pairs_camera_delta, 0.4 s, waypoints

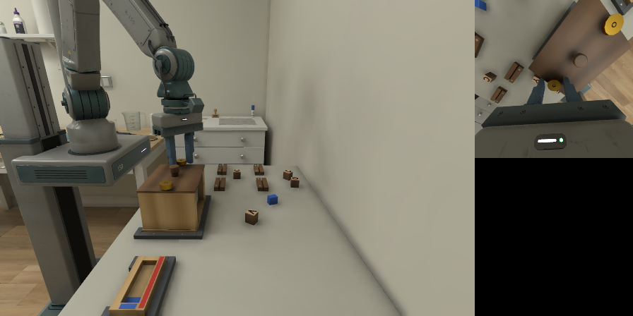R -141 6 583, -1 95 33, -70 23 -68, 37. Base. Camera 316, 1 -95 -32

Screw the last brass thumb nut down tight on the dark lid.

position x=+0 y=+0 z=+0 rotation rx=+0.0 ry=-2.3 rz=-0.8 grip=-32 | base forward=+0 left=+0 turn_left=+0.0
